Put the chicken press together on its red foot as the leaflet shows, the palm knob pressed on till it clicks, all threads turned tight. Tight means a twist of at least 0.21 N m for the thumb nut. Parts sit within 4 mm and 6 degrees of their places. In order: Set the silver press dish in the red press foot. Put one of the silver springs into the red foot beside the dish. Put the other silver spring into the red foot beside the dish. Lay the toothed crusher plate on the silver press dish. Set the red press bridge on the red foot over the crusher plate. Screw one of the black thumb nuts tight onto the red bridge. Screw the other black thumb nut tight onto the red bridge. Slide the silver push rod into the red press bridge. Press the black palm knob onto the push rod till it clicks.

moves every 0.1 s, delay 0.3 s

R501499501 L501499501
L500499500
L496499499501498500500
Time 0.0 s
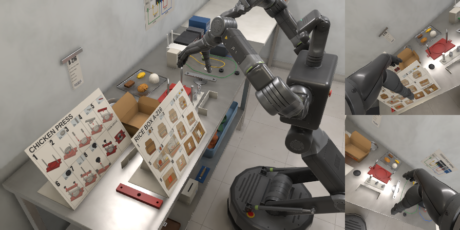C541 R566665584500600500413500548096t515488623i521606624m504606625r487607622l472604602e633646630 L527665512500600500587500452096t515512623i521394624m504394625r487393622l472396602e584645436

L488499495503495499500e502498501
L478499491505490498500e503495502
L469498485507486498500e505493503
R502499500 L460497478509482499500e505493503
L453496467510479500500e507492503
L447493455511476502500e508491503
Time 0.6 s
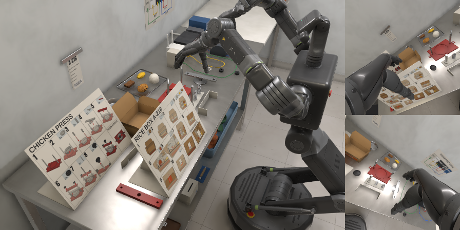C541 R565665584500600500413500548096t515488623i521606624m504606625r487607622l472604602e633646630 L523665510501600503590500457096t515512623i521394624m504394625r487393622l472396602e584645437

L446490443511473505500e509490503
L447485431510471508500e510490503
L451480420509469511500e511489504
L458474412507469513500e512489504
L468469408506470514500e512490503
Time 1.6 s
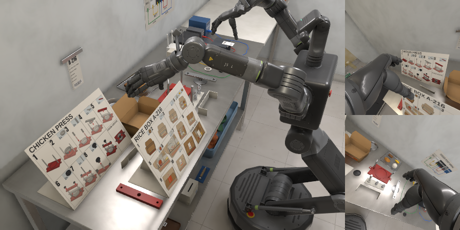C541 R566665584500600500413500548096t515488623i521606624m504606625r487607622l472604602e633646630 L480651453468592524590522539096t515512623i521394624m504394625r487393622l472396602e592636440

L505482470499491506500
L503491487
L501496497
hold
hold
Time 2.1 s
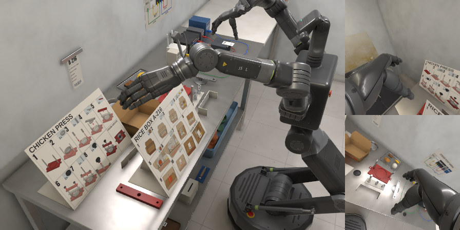C541 R566665584500600500413500548096t515488623i521606624m504606625r487607622l472604602e633646630 L479638424446584512571536561096t515512623i521394624m504394625r487393622l472396602e596634441

hold
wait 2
L502498502
L503497503
hold
hold
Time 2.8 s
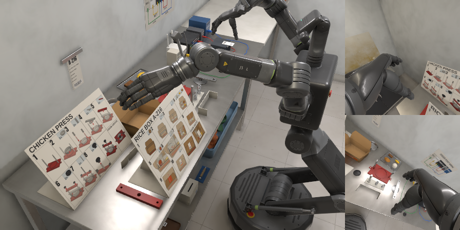C541 R566665584500600500413500548096t515488623i521606624m504606625r487607622l472604602e633646630 L479638423446584512570537561096t515512623i521394624m504394625r487393622l472396602e596634441

hold
hold
B501500497
B502499490
B504498479
B507497467
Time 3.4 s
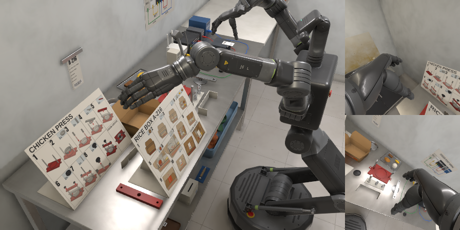C541 R566665584500600500413500548096t515488623i521606624m504606625r487607622l472604602e633646630 L479637424446584512570537561096t515512623i521394624m504394625r487393622l472396602e596633441

B510495456
B512494448
B513493440
B514493431
B515492425
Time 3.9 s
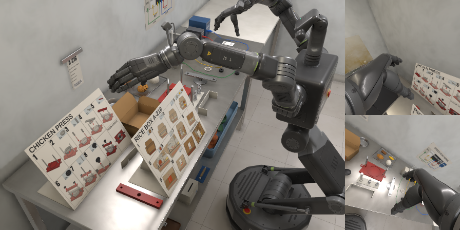C541 R570665597500600500418500558096t515488623i521606624m504606625r487607622l472604602e641646635 L467637446448583518576537553096t515512623i521394624m504394625r487393622l472396602e587633450

B517491420
L501499501 B517491418
B518491416
B518491417
B518490417
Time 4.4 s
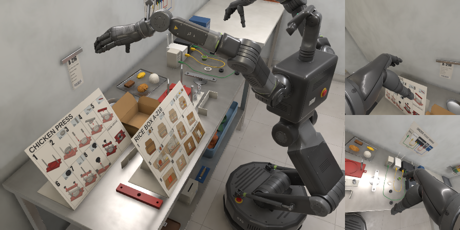C541 R588665629500600500438500579096t515488623i521606624m504606625r487607622l472604602e668646645 L446637515455584532589537529096t515512623i521394624m504394625r487393622l472396602e561633485

B516491421
B516491425
B515492431
B513493438
B511495447
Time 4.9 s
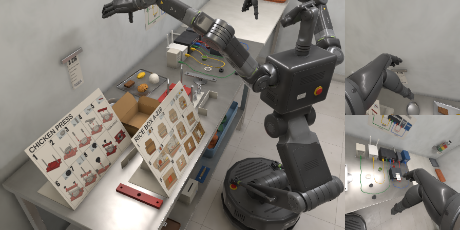C541 R612665653500600500461500592096t515488623i521606624m504606625r487607622l472604602e691646647 L445638580465584542593537504096t515512623i521394624m504394625r487393622l472396602e549633517

L501498497501500500500 B509496456
L501498497 B507497466
B505497476
B503499488
hold
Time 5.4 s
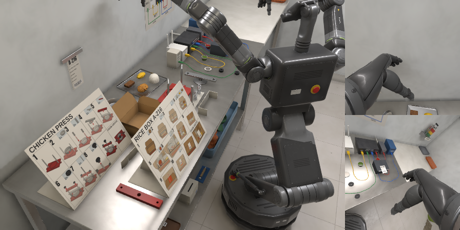C541 R633665666500600500480500598096t515488623i521606624m504606625r487607622l472604602e711646644 L455637627474584548592537486096t515512623i521394624m504394625r487393622l472396602e544633547

hold
B500500500
Lt500501499i500498499
Lt500508497i500491496m500495498r500498499
Lt499515492i500484491m500490494r500492495l499495497
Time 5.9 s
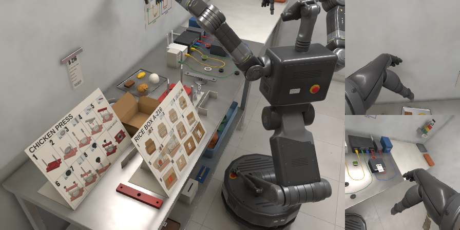C541 R637665667500600500483500599096t515488623i521606624m504606625r487607622l472604602e715646643 L457637634476583550592537483096t515512623i521394624m504394625r487393622l472396602e544633554

Lt501520487i500479485m500481487r500485490l499489492
Lt499517487i500483488m500482486r500483488l498482484
Li500490490l499487487
Lt500506494i500495494m500493494r500492494
Lm500497498r500494495l499496495
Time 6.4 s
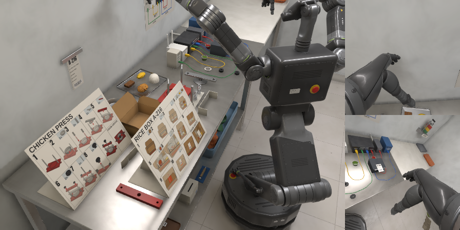C541 R637665667500600500483500599096t515488623i521606624m504606625r487607622l472604602e715646643 L458637635476583550591537483096t515528614i521378615m504379616r487382615l471388597e544633554

Lt501499500i500501501m500500501r500498498l500497497
L501503497500499500500t500496503i500501500m500501500r500503502l501501502
L498511492499498499500t500493505i500504503m500503501e495506491
L494524484498496498500t500498502i500503503m500503503r500502502l500501502e489512483
L490537476497493496500t500496503i500502502m500501501r500501501l500501501e484519476
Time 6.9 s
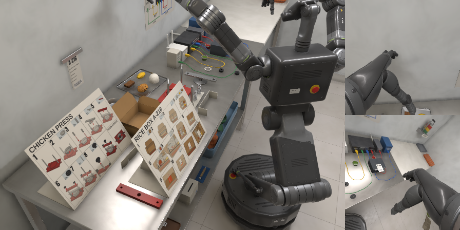C541 R637665667500600500483500599096t515488623i521606624m504606625r487607622l472604602e715646643 L458638634476583550592537484096t515535607i521372608m504371609r487372606l470376585e544633553

L487546472497491495500t500485508i500508504m500505502e486518475
L487548471496490495500t500499501i500502502m500501501
L487548471496489494500t500493504i500506503m500503502l500499499
L488549471495488494500t500508496i500497499m500499501
L487549471495487493500
